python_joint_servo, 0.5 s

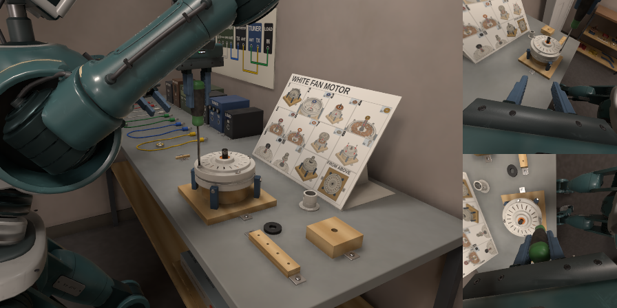R joints 128 20 -97 106 -54 86 -15, 342 -19 265, 0 1 -100, -99 -13 -1, 29. L joints 93 104 -90 137 -50 48 -48, 324 230 193, 33 -77 -55, -92 -40 1, 48. Torso joints 322. Base. Camera 50 -731 436, 44 82 -36, 88 -47 0
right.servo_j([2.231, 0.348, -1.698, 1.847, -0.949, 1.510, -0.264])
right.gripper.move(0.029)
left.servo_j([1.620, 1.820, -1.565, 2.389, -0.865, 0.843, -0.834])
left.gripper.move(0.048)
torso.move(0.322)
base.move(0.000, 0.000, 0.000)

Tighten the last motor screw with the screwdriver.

right.servo_j([2.437, 0.291, -1.920, 1.859, -0.779, 1.352, 0.809])
right.gripper.move(0.001)
left.servo_j([1.619, 1.820, -1.567, 2.389, -0.866, 0.842, -0.836])
